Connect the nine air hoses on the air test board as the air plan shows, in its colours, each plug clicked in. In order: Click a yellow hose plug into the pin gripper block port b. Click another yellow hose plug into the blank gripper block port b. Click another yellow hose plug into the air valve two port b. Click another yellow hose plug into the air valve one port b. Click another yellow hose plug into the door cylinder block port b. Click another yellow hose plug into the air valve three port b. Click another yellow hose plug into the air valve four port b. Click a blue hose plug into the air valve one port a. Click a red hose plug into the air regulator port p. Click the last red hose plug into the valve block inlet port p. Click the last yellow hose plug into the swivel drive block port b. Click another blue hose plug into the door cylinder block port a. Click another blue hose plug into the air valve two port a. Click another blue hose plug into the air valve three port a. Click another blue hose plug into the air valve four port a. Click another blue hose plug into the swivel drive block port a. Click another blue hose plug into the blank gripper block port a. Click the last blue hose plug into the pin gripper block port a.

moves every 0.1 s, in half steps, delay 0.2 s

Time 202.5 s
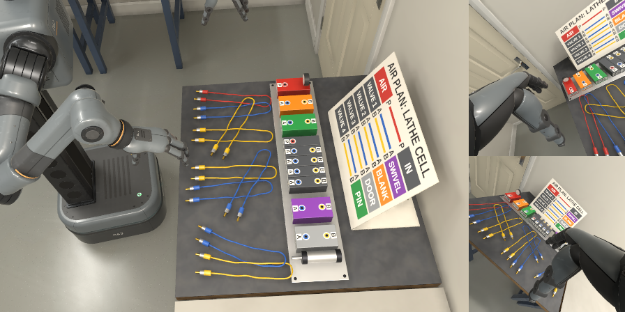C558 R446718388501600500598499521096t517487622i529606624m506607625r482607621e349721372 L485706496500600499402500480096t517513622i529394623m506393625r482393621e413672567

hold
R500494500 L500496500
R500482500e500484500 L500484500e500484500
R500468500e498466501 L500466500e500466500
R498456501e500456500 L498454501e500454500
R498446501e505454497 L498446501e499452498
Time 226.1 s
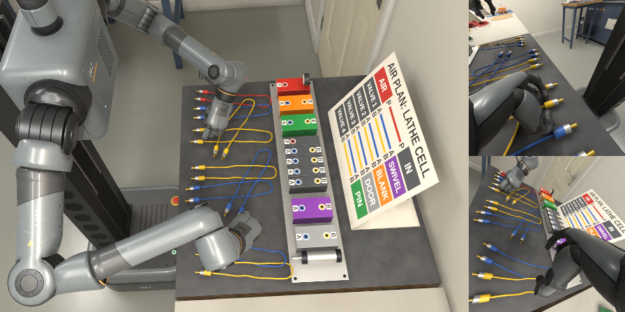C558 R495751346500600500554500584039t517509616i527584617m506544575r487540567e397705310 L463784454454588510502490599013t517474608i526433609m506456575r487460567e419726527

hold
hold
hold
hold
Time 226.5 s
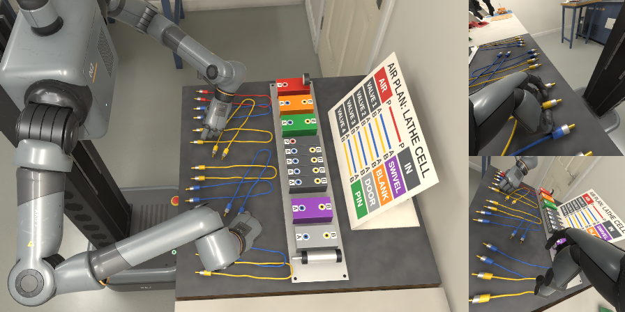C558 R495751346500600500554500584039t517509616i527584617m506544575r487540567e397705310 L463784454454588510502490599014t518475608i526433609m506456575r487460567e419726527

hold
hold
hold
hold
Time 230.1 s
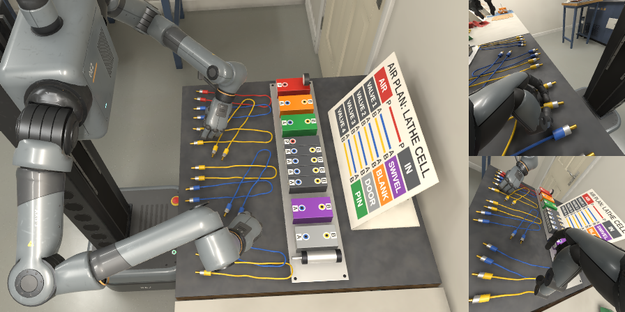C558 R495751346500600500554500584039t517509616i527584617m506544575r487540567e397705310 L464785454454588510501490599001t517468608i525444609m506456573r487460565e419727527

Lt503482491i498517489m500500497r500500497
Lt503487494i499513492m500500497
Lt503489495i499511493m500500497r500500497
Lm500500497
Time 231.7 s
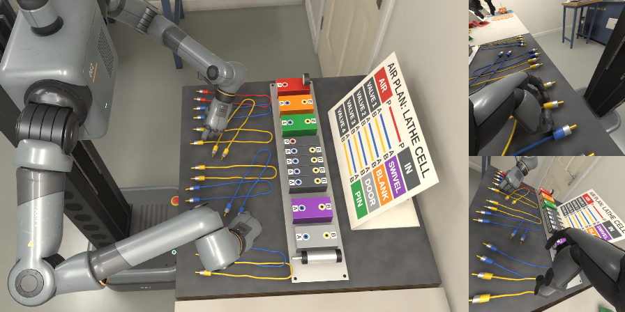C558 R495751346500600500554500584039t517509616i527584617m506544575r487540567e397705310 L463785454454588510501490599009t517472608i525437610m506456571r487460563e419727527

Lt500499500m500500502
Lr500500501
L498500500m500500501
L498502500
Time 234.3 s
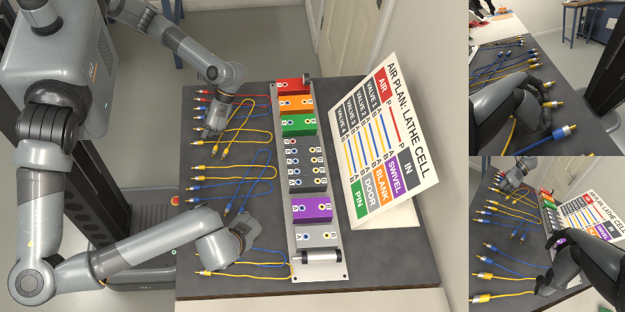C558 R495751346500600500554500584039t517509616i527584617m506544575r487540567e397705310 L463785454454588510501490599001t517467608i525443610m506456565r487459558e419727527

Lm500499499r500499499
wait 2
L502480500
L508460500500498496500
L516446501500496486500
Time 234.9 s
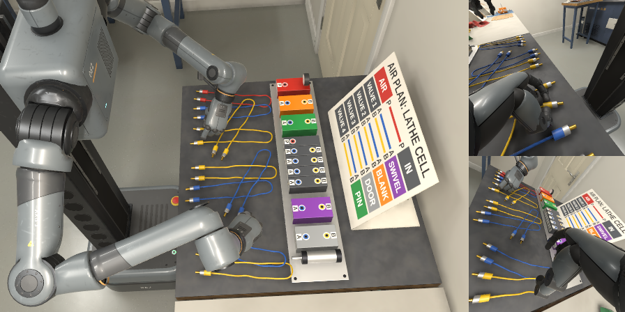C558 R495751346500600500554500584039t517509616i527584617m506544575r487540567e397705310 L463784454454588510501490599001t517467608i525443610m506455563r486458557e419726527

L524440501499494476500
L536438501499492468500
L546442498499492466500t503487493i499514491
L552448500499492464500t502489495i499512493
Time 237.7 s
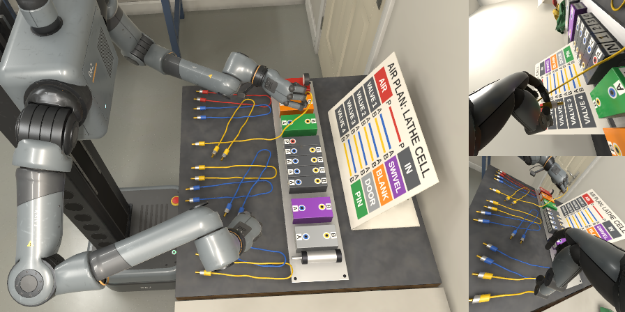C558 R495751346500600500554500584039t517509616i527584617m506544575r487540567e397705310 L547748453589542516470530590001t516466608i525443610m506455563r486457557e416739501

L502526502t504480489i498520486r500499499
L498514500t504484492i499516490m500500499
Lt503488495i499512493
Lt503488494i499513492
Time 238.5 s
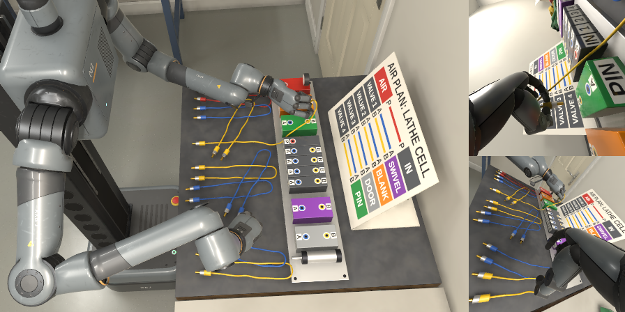C558 R495751346500600500554500584039t517509616i527584617m506544575r487540567e397705310 L549756454590541516470531590001t516466608i525444610m506455562r486457556e416740498

L500508498
L498518498m500500501r500500501
L496522498
L496522498
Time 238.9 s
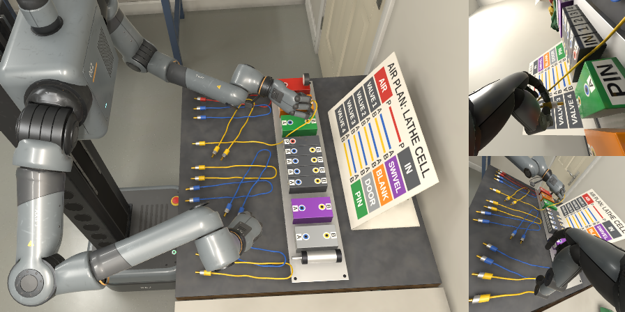C558 R495751346500600500554500584039t517509616i527584617m506544575r487540567e397705310 L549758453590541516470531590001t516466608i525444610m506455562r486457556e416740497

L498522498
L500522500
L500520500
L500518500
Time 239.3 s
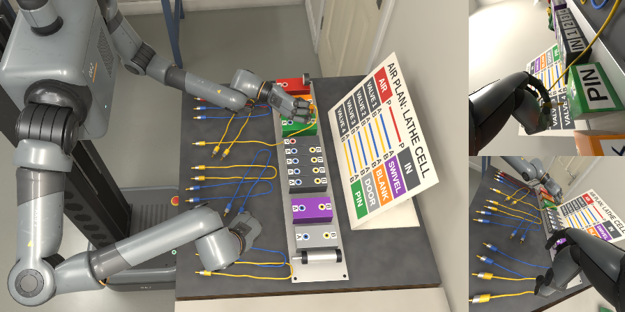C558 R495751346500600500554500584039t517509616i527584617m506544575r487540567e397705310 L548763453590541516470531590001t516466608i525444610m506455563r486457557e415740495

L500514500
L500510500
hold
Lt504485493i499515490
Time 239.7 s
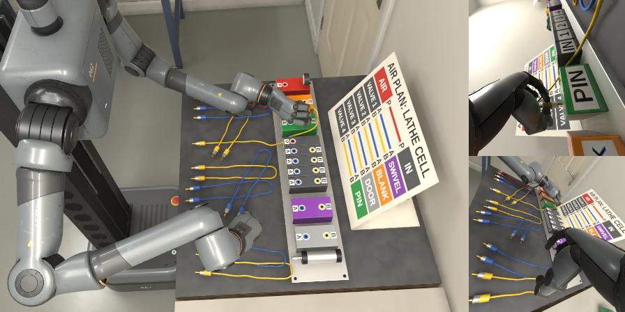C558 R495751346500600500554500584039t517509616i527584617m506544575r487540567e397705310 L548766453590541516470531590001t516466608i525444610m506455563r486457557e415741493

Lt504483491i499517488
Lt504481490i498519487
L500506502t505478487i498521484
L500512504496500500500t505476486i498523482
L500518506492500500500t506476486
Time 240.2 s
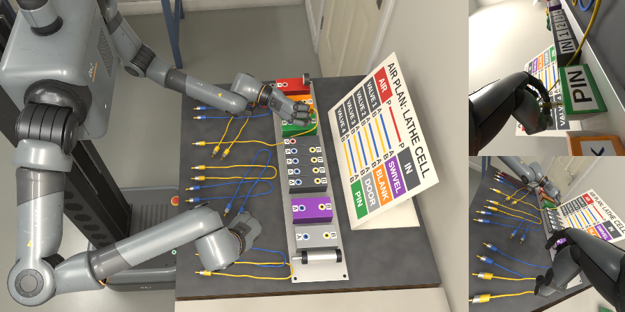C558 R495751346500600500554500584039t517509616i527584617m506544575r487540567e397705310 L548766453590541516470531590000t516466608i525444610m506455563r486457557e415741493

L498526508492500500500
L498532510492500500500i498524481
L498538512
L498544512
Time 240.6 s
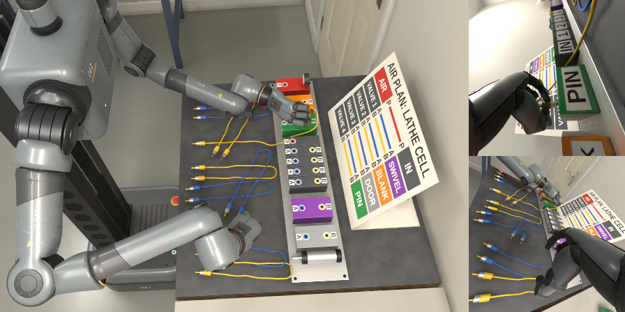C558 R495751346500600500554500584039t517509616i527584617m506544575r487540567e397705310 L548767454591540513471536589000t513465607i525443611m506455563r486457557e415741493

L498548514
L499546516
L497542516
R504500504 L497534518
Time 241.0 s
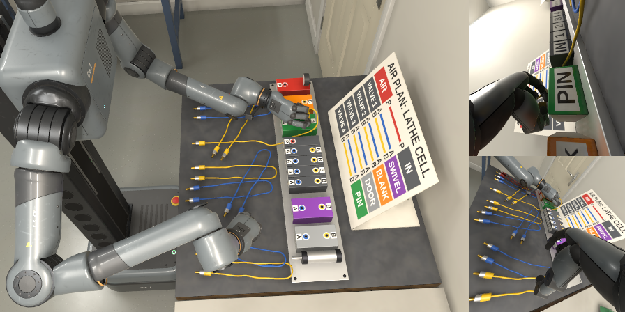C558 R495751345500600500555500584039t517509616i527584617m506544575r487540567e397705310 L549770453591539512472539588000t511462606i525442611m506455563r486457557e416740492

L496520512
L498508506
L498502502502498504500
L500498500
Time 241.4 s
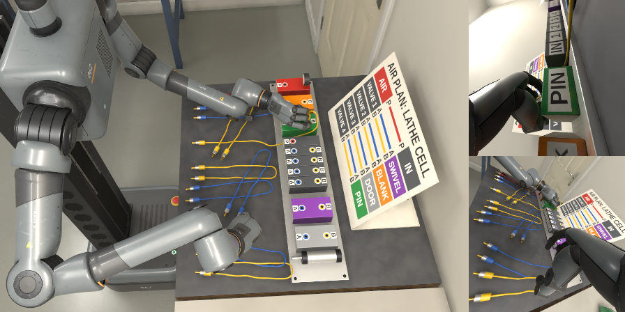C558 R495751346500600500555500584039t517509616i527584617m506544575r487540567e397705310 L549771453591540512471538588000t510461606i525442611m506455563r486457557e416741492

L500496500
L498498500
L498498500
hold
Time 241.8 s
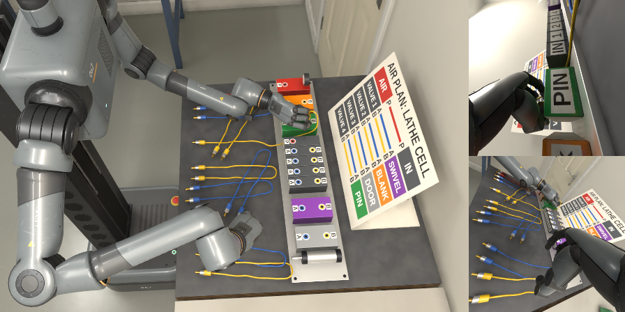C558 R495751346500600500554500584039t517509616i527584617m506544575r487540567e397705310 L549771453590542514470537588000t511462607i525442611m506455563r486457557e415741491

R498500498 L498498500
Lt505488494i499515491
L498500500t501499499i500502499
Lt500501500i500499500
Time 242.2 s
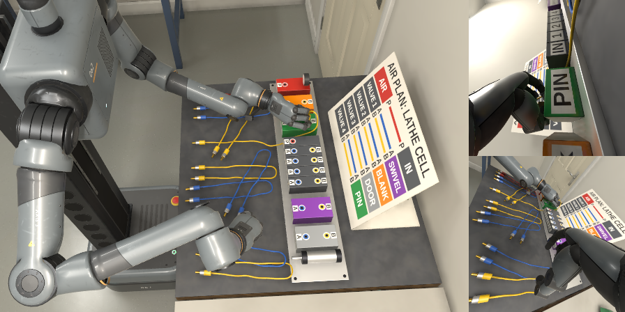C558 R495751346500600500554500584039t517509616i527584617m506544575r487540567e397705310 L549771453590541514470537588000t511462607i525443611m506455563r486457557e415741491

Lt500502500i500498500
R500500502 L498498502t500502500i500497500
L498494502t500503500i500497500
L496484500500500502500t503508500i501493498m500501504r500502503
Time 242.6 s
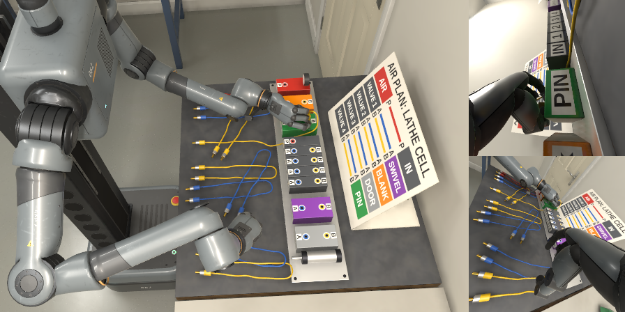C558 R495751346500600500554500584039t517509616i527584617m506544575r487540567e397705310 L548771453590541514470537588000t511464607i525441612m506455563r486457557e415741491

L492470498500502506500t504512501i501490498m500500506r500503506
L486456498500504514500t504516500i501486498m500500506r500503506
L476444499501508524500t503516504i501485502m500500506r500501506
L464438497501510532500t502516508i501487507m500500505r500500504e522466603
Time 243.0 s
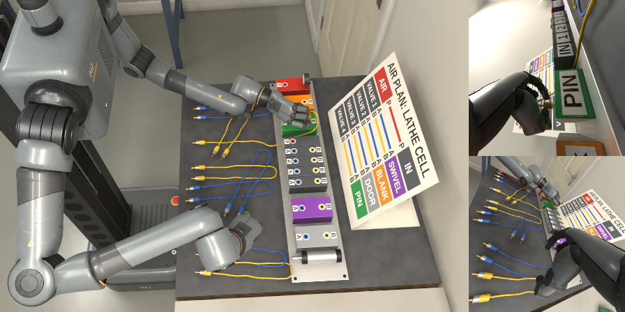C558 R495751346500600500554500584039t517509616i527584617m506544575r487540567e397705310 L547766453589544513469536588013t514473608i526432610m506456567r487459561e415740497

L454442496501510536500i501491507m500501505r500500503e525458599
L446450492501510536500r500500502e527452589
L444458492501510534500
L448468494501508530500
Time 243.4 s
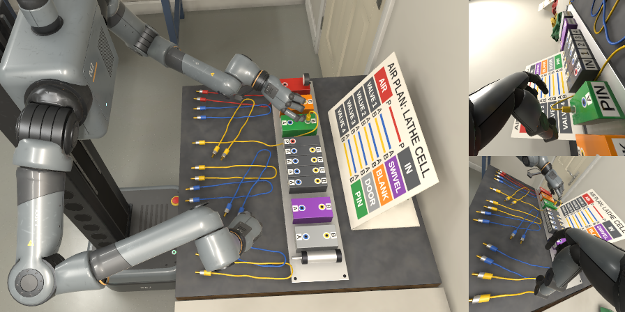C558 R495751346500600500554500584039t517509616i527584617m506544575r487540567e397705310 L538754452577563508468527591038t516491615i527417616m506456574r487460566e419732518

L456478495501506524500
L470486497501506518500
L486494498
hold
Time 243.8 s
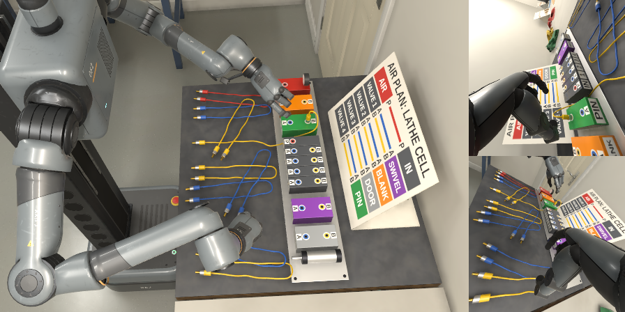C558 R495751346500600500554500584039t517509616i527584617m506544575r487540567e397705310 L527749451563577505468520593039t516492616i527416617m506456575r487460567e422725527

hold
hold
hold
hold
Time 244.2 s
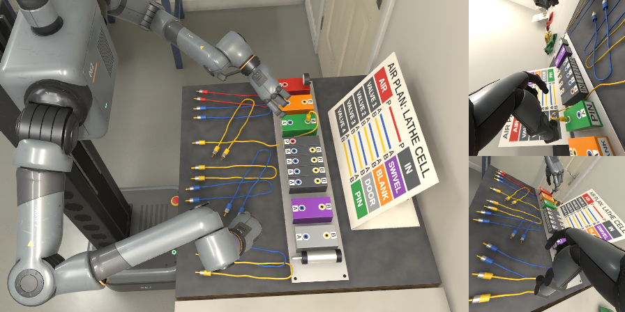C558 R495751346500600500554500584039t517509616i527584617m506544575r487540567e397705310 L526748450561579504469519593039t516492616i527416617m506456575r487460567e423724528

L494502496496496506500
L486506492492494510500
L478510491491490516500
L472514489487488520500
L467516485485486523500
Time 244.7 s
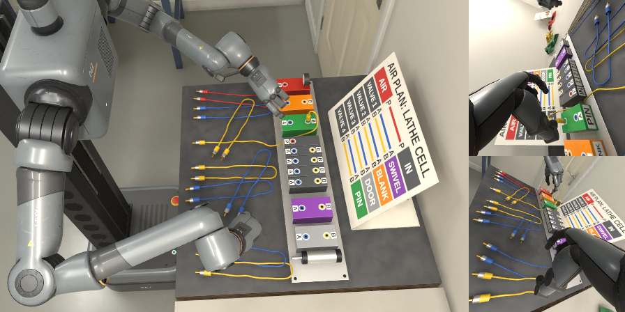C558 R495751346500600500554500584039t517509616i527584617m506544575r487540567e397705310 L523750449555583503463521591039t516492616i527416617m506456575r487460567e421726526

L465518483483484525500
L465518483483484525500
L463518483483486527500
L463520483483486527500
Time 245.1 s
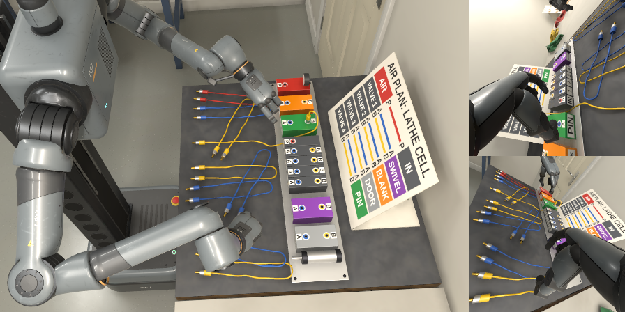C558 R495751346500600500554500584039t517509616i527584617m506544575r487540567e397705310 L515754445539592497449524583039t516492616i527416617m506456575r487460567e417730522

L463520483483484525500
L463518483483484525500
L463518483483484527500
L463518483483486527500
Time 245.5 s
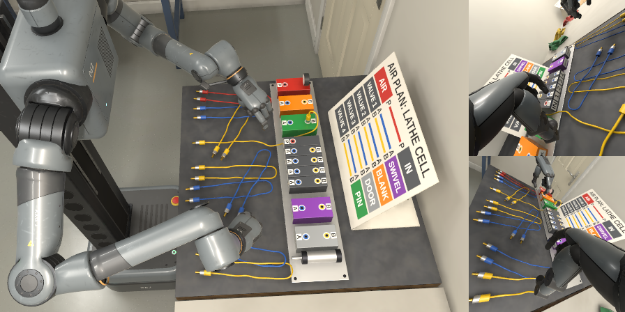C558 R495751346500600500554500584039t517509616i527584617m506544575r487540567e397705310 L506758441522597488436523573039t516492616i527416617m506456575r487460567e412734518

L463520485483486527500
L465520485483484525500
L465522485483484525500
L465524483483486525500
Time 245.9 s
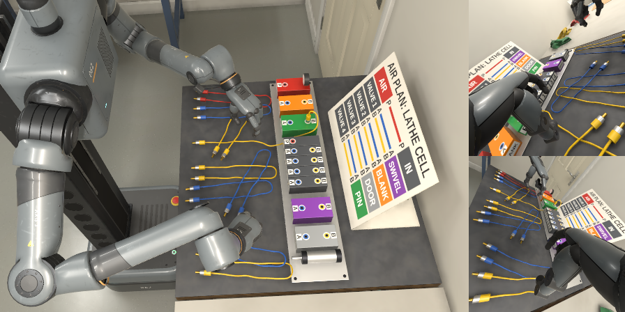C558 R495751346500600500554500584039t517509616i527584617m506544575r487540567e397705310 L498762438504597477424518562039t516492616i527416617m506456575r487460567e406737514

L465526485483486527500
L467528485483484527500
L470532487485484525500
L472534487489490518500
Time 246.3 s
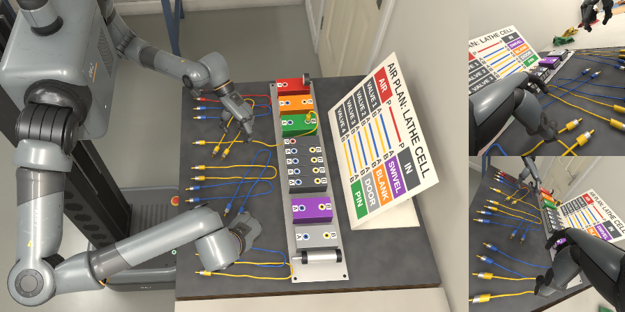C558 R495751346500600500554500584039t517509616i527584617m506544575r487540567e397705310 L490768434489593464414510551039t516492616i527416617m506456575r487460567e399739510

L476536489492494512500
L480532491
L486526494
L492516496500500500500
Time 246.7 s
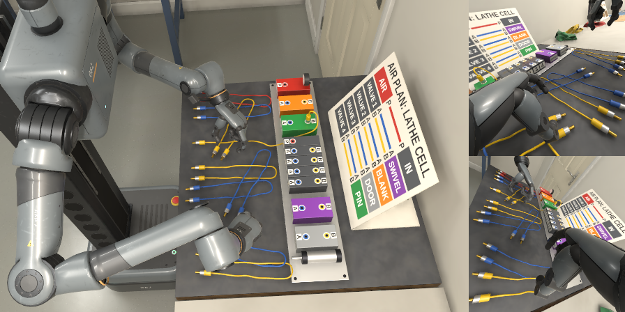C558 R495751346500600500554500584039t517509616i527584617m506544575r487540567e397705310 L484775431482589458411504545039t516492616i527416617m506456575r487460567e394739507

hold
hold
hold
L508504496500502500500
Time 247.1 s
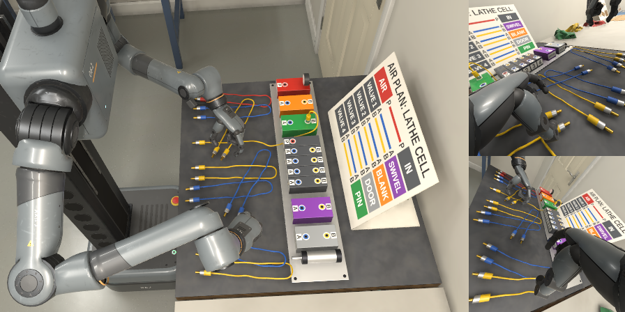C558 R495751346500600500554500584039t517509616i527584617m506544575r487540567e397705310 L483777430482589458411504545039t516492616i527416617m506456575r487460567e393739507

L514510492500506500500
L514514490
L512518494
L508516496
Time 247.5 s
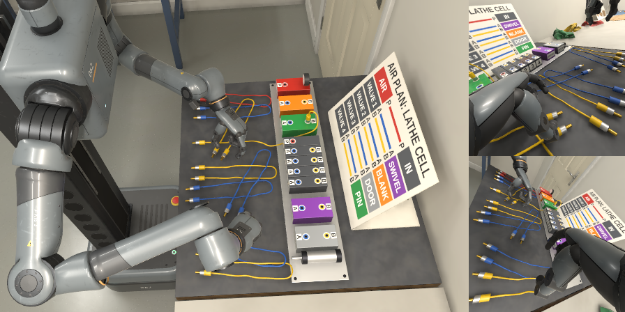C558 R495751346500600500554500584039t517509616i527584617m506544575r487540567e397705310 L486779429481589458412504548039t516492616i527416617m506456575r487460567e396740506

L506514496
L510508494
L514504494
L518502491
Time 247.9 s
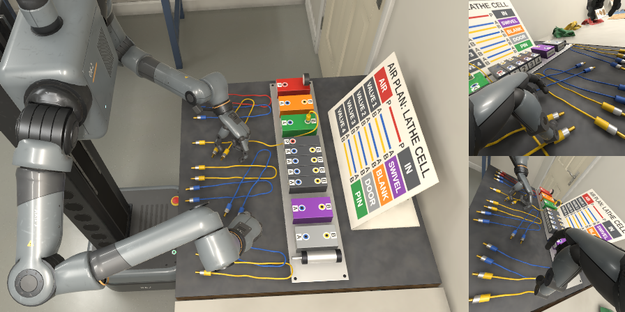C558 R495751346500600500554500584039t517509616i527584617m506544575r487540567e397705310 L487782428481589458412504548039t516492616i527416617m506456575r487460567e398740505

L520502489
L522500487
L522498489
L514498494
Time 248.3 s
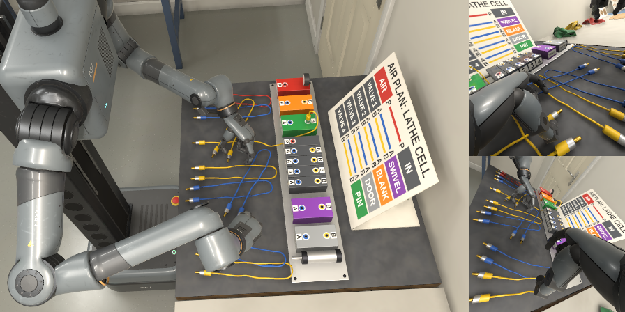C558 R495751346500600500554500584039t517509616i527584617m506544575r487540567e397705310 L492782425481589458412504548039t516492616i527416617m506456575r487460567e403741503

hold
hold
hold
L498502502t501497497i500502497
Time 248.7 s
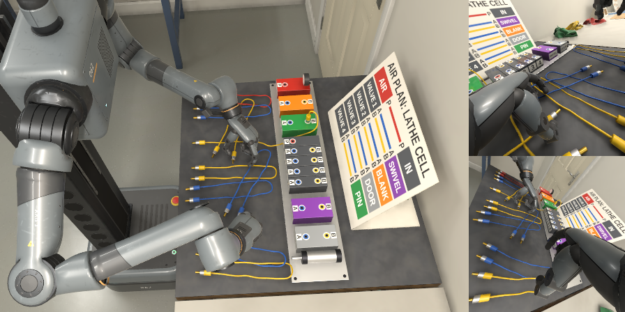C558 R495751346500600500554500584039t517509616i527584617m506544575r487540567e397705310 L493782425481589458412504548039t516492616i527416617m506456575r487460567e404741502

L494502506502500504500t501492492i500508492
L492502508504500506500t501488493i499512493
L490502508504500508500t500489495i499511495
L488504508504500508500t500490498i499509499
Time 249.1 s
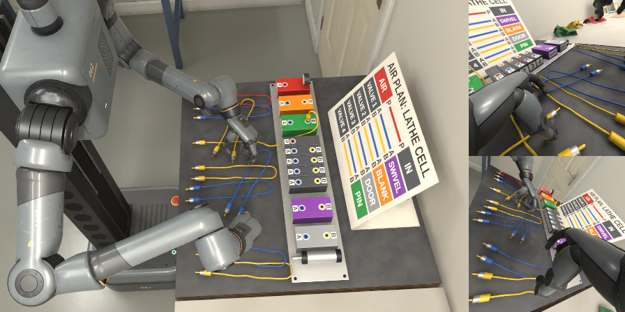C558 R495751346500600500554500584039t517509616i527584617m506544575r487540567e397705310 L492783426479589459412501548028t517485609i527424610m506456575r487460567e404740503

L488504510504500508500t500496499
L490504510502500508500
L492502508502500506500
L492502506504500506500t500499500
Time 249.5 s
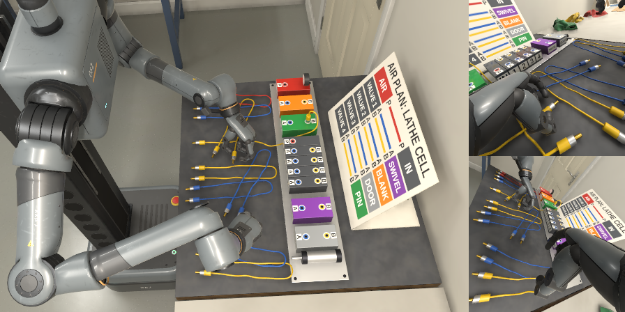C558 R495751346500600500554500584039t517509616i527584617m506544575r487540567e397705310 L490783428474589462412494547016t517477608i526432609m506456575r487460567e404740504

L492502504
L496500502t500498500
L498500502500500502500t500500499i500503499
Lt500499500i500500499
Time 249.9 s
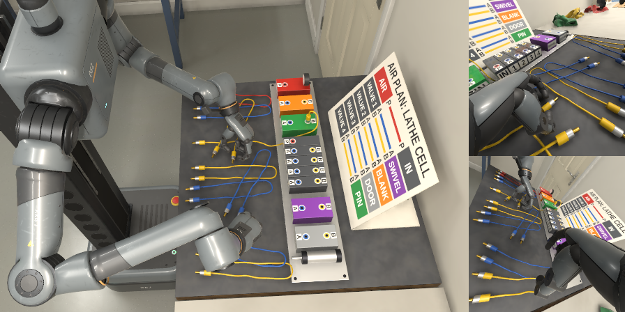C558 R495751346500600500554500584039t517509616i527584617m506544575r487540567e397705310 L488784429471589463412491547014t518475608i526433609m506456575r487460567e404740504

hold
Li500499500
L500500500500496500500
L498500502500486500500
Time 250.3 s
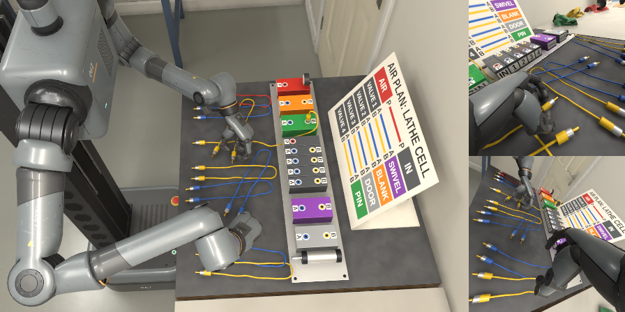C558 R495751346500600500554500584039t517509616i527584617m506544575r487540567e397705310 L488784429471588463412491547013t518475608i526433608m506456575r487460567e404740504

L498502504500478500500
L498502504500470500500
L498500504500468500500
L498500502500472500500
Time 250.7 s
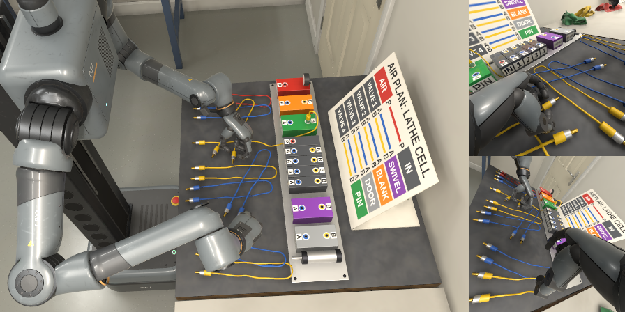C558 R495751346500600500554500584039t517509616i527584617m506544575r487540567e397705310 L488784430476588459406490533013t518474608i526433608m506456575r487460567e398741501

L500502502502480500500
L500502502502490500500
L500500500500496500500
hold
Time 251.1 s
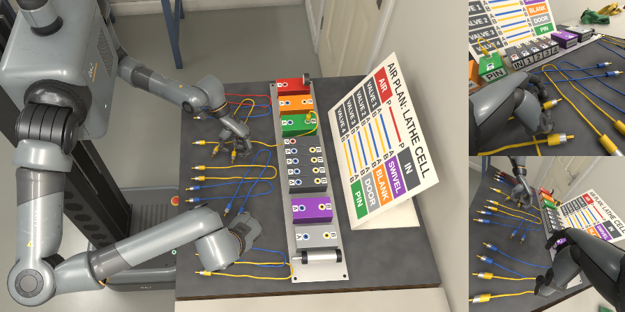C558 R495751346500600500554500584039t517509616i527584617m506544575r487540567e397705310 L489784430483588457402490518013t518474608i526433608m506456575r487460567e392742496

hold
L500502500
L500506500
L500508500
L500508500
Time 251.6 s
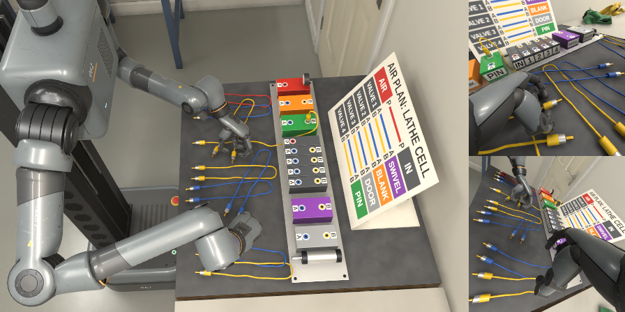C558 R495751346500600500554500584039t517509616i527584617m506544575r487540567e397705310 L489785430483588456402490518013t518474608i526433608m506456575r487460567e392742496

L498508500
L498510500
L500500500
hold
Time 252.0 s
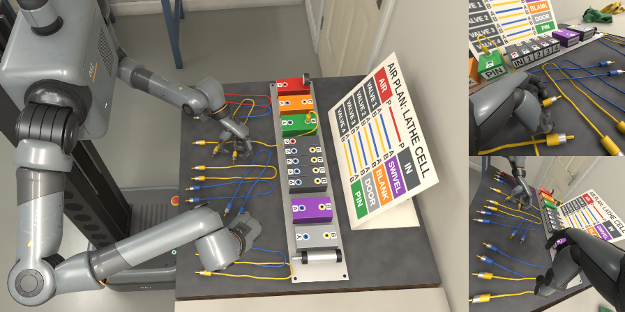C558 R495751346500600500554500584039t517509616i527584617m506544575r487540567e397705310 L488786430483588456402490518013t518474607i526433608m506456575r487460566e392742496

hold
hold
hold
hold
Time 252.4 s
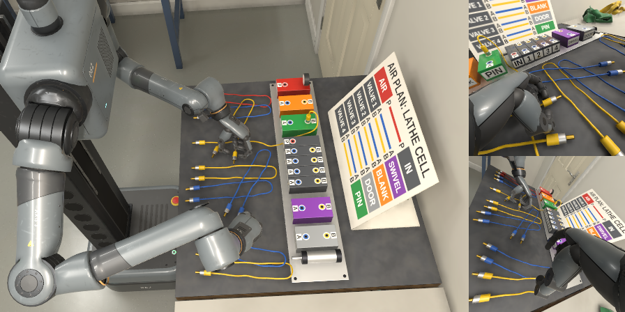C558 R495751346500600500554500584039t517509616i527584617m506544575r487540567e397705310 L489786430483588456402490518013t518474608i526433608m506456575r487460566e392742496

hold
L500498500t500499500
L500496500t500495500i500504500
hold
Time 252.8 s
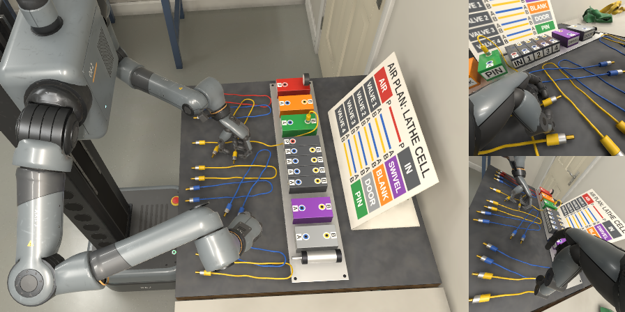C558 R495751346500600500554500584039t517509616i527584617m506544575r487540567e397705310 L489786430483588456402490518013t518474608i526433608m506456575r487460566e392742496

Li500504500
Li500504500
Li500504500
Lt500499500i500504500
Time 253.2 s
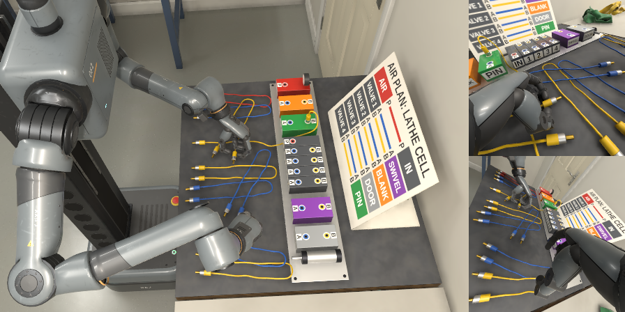C558 R495751346500600500554500584039t517509616i527584617m506544575r487540567e397705310 L489786430483588456402490518006t518469608i525438609m506456575r487460567e392742496

Lt499498500i499504500
Lt499497500i499504500
Lt500501500i500501500
Lt501492496i499507496m500500499r500500499
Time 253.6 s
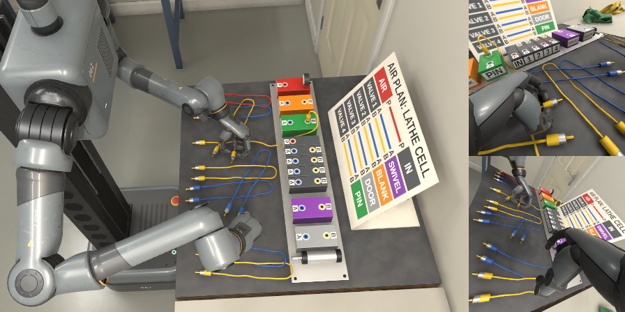C558 R495751346500600500554500584039t517509616i527584617m506544575r487540567e397705310 L489785430483588456402490518003t517468608i525442609m506456575r487460567e392742496

Lt503484491i499514490m500500497r500500497
Lt504478487i499518486
Lt504478488i498520486m500500497r500500497
Lt504480489i499519487m500500497r500500497
